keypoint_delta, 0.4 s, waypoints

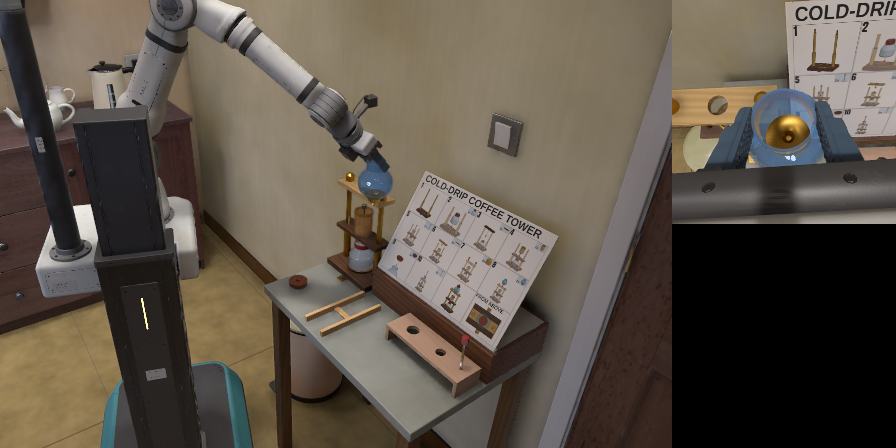R 113 519 1227, 54 73 41, 61 -1 -79, 50. Base. Camera 929, 1 49 87, 100 -3 0

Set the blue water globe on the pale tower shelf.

R492484600487498506490499522
